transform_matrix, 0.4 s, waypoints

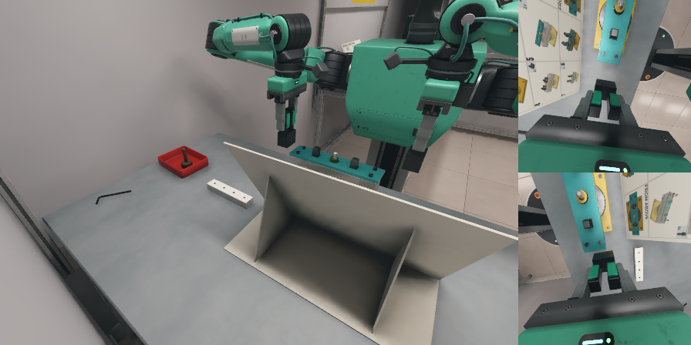R 456 -203 222, -1 -1 -100, 100 0 -1, 44. L 435 105 246, 0 0 -100, -100 0 0, 44. Base. Camera 992 121 474, -66 -51 -55, -60 80 -2
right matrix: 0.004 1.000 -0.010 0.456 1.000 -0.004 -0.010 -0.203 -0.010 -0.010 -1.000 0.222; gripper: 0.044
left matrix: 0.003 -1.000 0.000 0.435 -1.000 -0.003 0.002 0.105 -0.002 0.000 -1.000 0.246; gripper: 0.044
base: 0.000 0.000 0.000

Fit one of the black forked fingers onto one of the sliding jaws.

right matrix: 0.004 1.000 -0.011 0.438 1.000 -0.004 -0.006 -0.132 -0.006 -0.011 -1.000 0.243; gripper: 0.034
left matrix: 0.003 -1.000 0.000 0.434 -1.000 -0.003 0.001 0.105 -0.001 0.000 -1.000 0.247; gripper: 0.034
